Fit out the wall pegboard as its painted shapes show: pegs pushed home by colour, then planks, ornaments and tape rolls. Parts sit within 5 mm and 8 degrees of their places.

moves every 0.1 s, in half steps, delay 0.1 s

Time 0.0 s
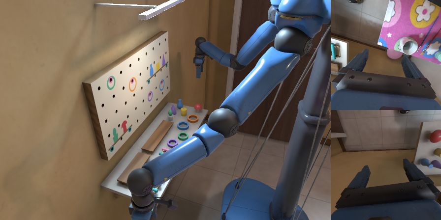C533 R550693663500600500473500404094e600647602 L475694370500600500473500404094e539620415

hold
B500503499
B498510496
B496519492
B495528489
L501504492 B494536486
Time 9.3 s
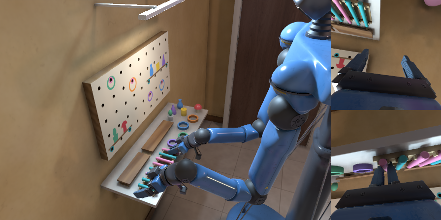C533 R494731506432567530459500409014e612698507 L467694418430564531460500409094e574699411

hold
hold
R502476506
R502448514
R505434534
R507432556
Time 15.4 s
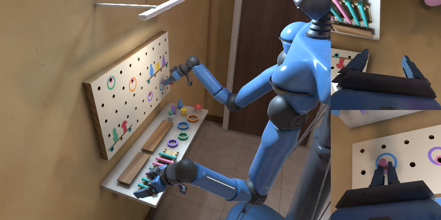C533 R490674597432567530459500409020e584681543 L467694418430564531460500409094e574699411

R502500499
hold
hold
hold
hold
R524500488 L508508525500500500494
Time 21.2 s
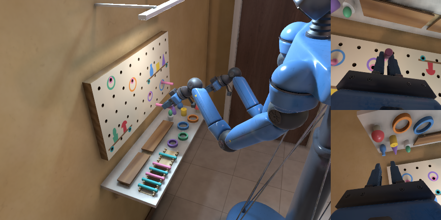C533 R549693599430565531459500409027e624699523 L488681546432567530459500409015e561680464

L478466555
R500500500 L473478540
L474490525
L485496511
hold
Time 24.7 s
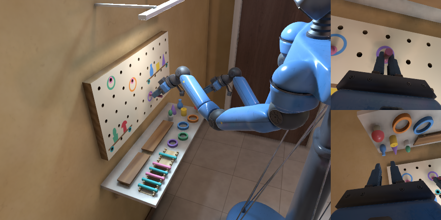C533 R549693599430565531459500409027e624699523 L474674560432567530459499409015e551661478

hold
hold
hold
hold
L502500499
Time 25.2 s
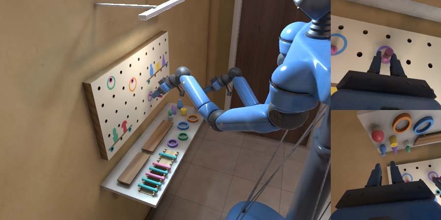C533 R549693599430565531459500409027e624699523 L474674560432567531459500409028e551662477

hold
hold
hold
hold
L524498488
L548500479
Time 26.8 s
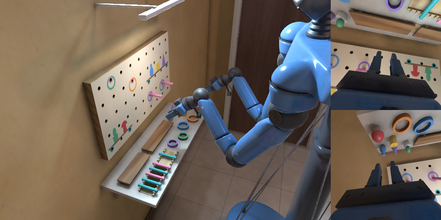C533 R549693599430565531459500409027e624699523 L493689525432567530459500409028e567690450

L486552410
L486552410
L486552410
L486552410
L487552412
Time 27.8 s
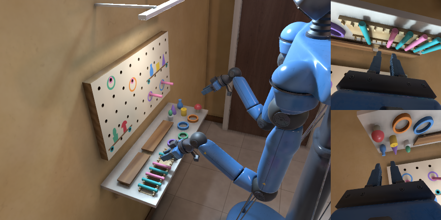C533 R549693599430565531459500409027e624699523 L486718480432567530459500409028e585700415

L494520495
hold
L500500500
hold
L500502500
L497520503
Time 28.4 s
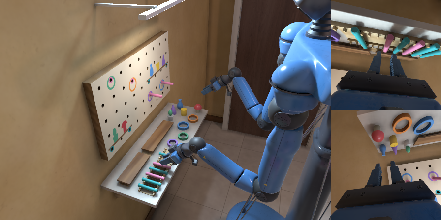C533 R549693599430565531459500409027e624699523 L485722479432567530459499409028e587700414

L493538504
L491542505
L492534502
L496520501502500499500
hold
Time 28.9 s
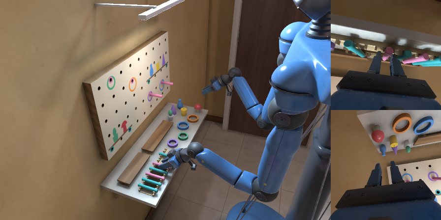C533 R549693599430565531459500409027e624699523 L483731480432567530459500409028e586700414

hold
L500498500500500500473
hold
hold
hold
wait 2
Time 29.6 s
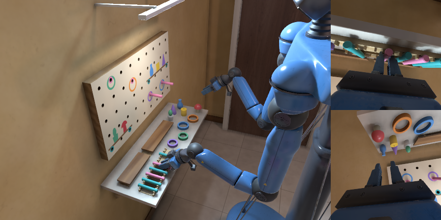C533 R549693599430565531459500409027e624699523 L483731480432567530459500409015e586700414

hold
hold
L499474503
L497446505
L498424513
L495412523
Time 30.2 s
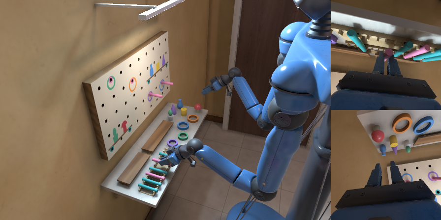C533 R549693599430565531459500409027e624699523 L482724481432567530459500409015e585700415

L491406530
L489404537
L487404540
L488404542
L488404542
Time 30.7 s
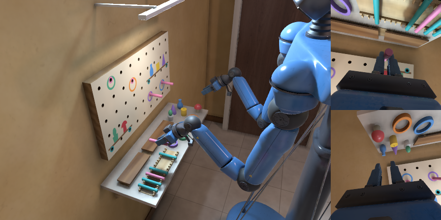C533 R549693599430565531459500409027e624699523 L480698490432567530459500409015e574698425

L488402542
L487404540
L488404542
L488404542
L487402540
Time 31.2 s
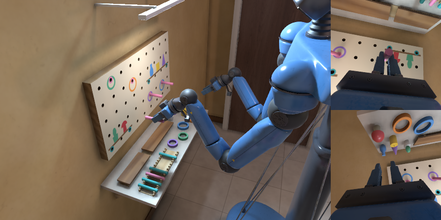C533 R549693599430565531459500409027e624699523 L476671502432567530459500409015e558690443

L490404541
L490404541
L487408540
L483412539
L476426537
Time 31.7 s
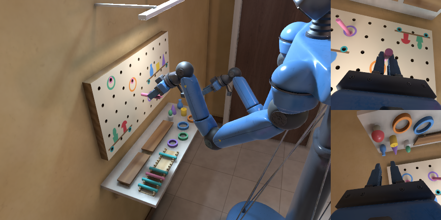C533 R549693599430565531459500409027e624699523 L473645513432567530459500409015e544674461

L469440535
L467462527
L470482518
L483494507
L494498502
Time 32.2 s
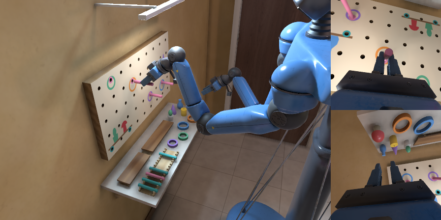C533 R549693599430565531459500409027e624699523 L465634521432567530459500409015e536660469

hold
L502500499
hold
hold
L498500501
L495500504
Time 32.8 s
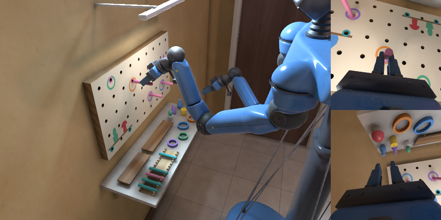C533 R549693599430565531459500409027e624699523 L465634521432567530459500409015e536660469

L491500505
L490500503
L490498503
L491498505
L491498505
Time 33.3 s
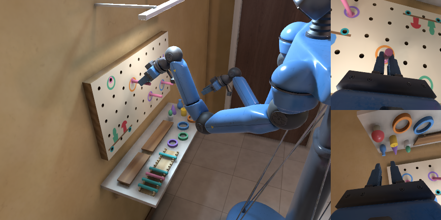C533 R549693599430565531459500409027e624699523 L462634522432567530459500409015e535659469

L489500506
L485500507
L483500507
L483500507
L483500507
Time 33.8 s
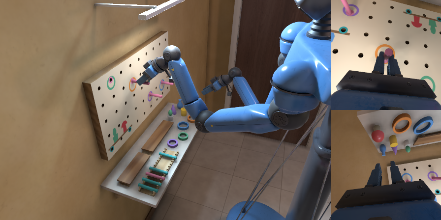C533 R549693599430565531459500409027e624699523 L461634523433568530459500409015e534657469

L482500508
L482500508
L483500507
L483500507
L482500508
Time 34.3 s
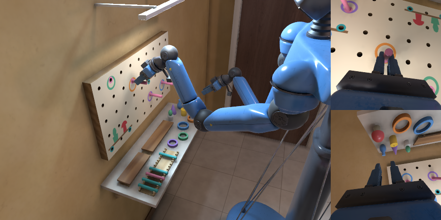C533 R549693599430565531459500409027e624699523 L458634524433567530459500409015e533656470

L482500508
L496502501500500500500
L498502501501500502500
hold
hold
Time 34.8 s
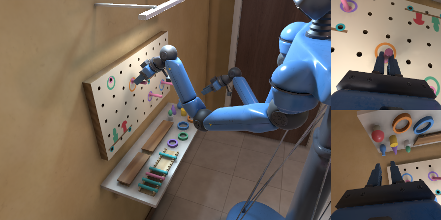C533 R549693599430565531459500409027e624699523 L457634524432567530460500409015e533655470

hold
hold
hold
L499500503501502502513
hold
hold
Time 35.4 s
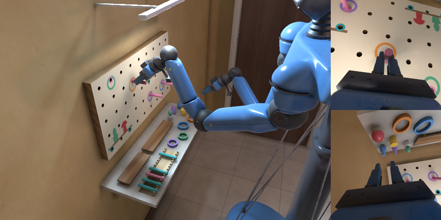C533 R549693599430565531459500409027e624699523 L457634524432567530459500409015e533656469

L498500501500500500500
L500500500
hold
hold
hold
hold
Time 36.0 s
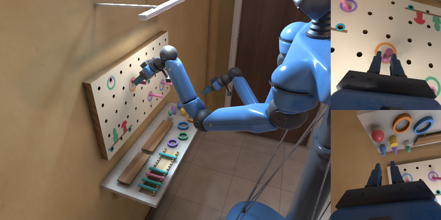C533 R549693599430565531459500409027e624699523 L457634524432567530459500409028e533656469

L524500490
L550500478
L567502468
L577508459
L573524452
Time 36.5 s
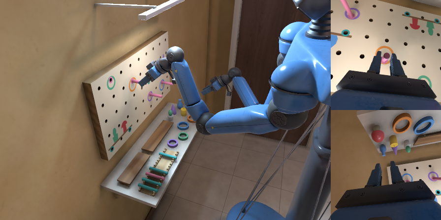C533 R549693599430565531459500409027e624699523 L466634520432567530459500409028e537661469

L558544446
L538566442
L518582438
L505588437
L500590439
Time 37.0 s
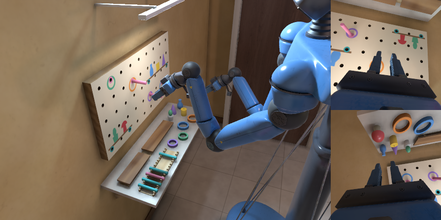C533 R549693599430565531459500409027e624699523 L480648505432567531459500409028e547678457

L498590442
L499590444
L500590441
L500590441
L498590442
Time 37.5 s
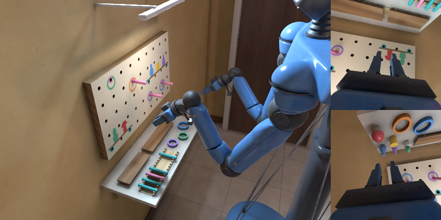C533 R549693599430565531459500409027e624699523 L479673489432567530459500409028e560693436

L498590442
L498590442
L499590444
L499590444
L498588446
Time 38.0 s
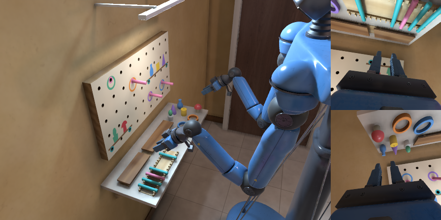C533 R549693599430565531459500409027e624699523 L479698473432567530459500409028e577699419

L496584453
L493578464
L494562481
L494542494
L496520499
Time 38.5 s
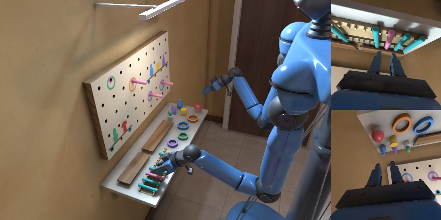C533 R549693599430565531459500409027e624699523 L478720462432567530459500409028e588700413

hold
L500500500
hold
L500502500
L496518501
L492536502
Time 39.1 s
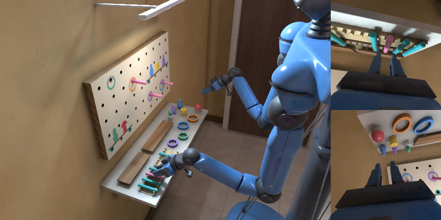C533 R549693599430565531459500409027e624699523 L477723462432567530459500409028e588700413

L490540503
L492534502
L498518501
L500504500
hold
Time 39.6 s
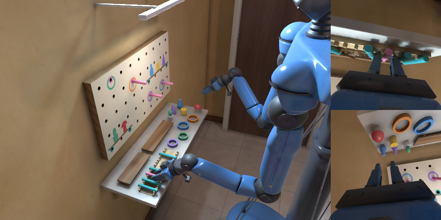C533 R549693599430565531459500409027e624699523 L475731463432567530459500409028e588700413

L500500500500500500473
hold
hold
hold
hold
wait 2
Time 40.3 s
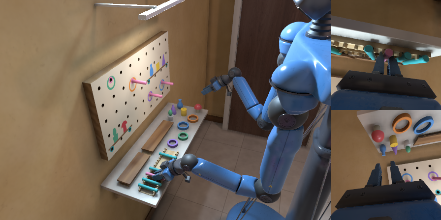C533 R549693599430565531459500409027e624699523 L475731463432567530459500409015e588700413

L500498500
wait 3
L500474500502500499500
L499444503504500499500
L494422506509500495500
L490410509515500493500
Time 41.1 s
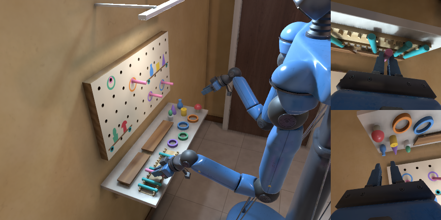C533 R549693599430565531459500409027e624699523 L475723463433567532459502409015e587700413

L485402513518500492500
L482400516522500489500
L483398518525500488500
L481396519527500487500
L481394519528500489500
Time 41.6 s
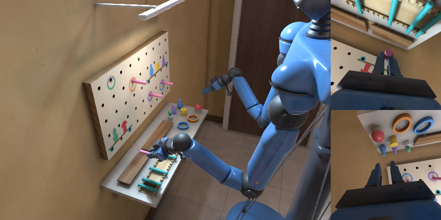C533 R549693599430565531459500409027e624699523 L471696467439565545461525411015e573699418

L481394519528500489500
L481396519527500487500
L481396519527500487500
L481394519526500490500
L481394519526502490500
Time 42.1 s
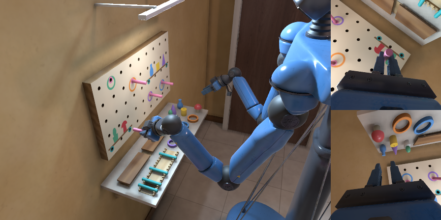C533 R549693599430565531459500409027e624699523 L465667472446558561465551421015e552692423

L481394519527502487500
L483394518527500487500
L483394518528500489500
L480394517528500489500
L478396517526500490500
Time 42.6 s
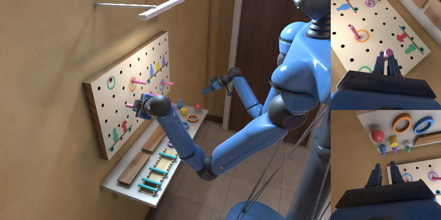C533 R549693599430565531459500409027e624699523 L460638478452546575472573438015e531680425

L478402517524500490500
L473416519522500491500
L464432520517500493500
L464458518511500496500
L469480516506498498500
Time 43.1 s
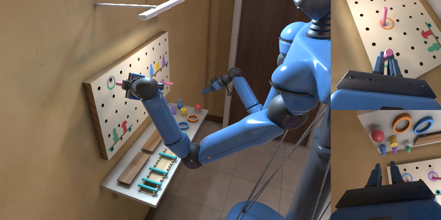C533 R549693599430565531459500409027e624699523 L452615483456535583479586453015e517665426

L482492510
hold
hold
hold
hold
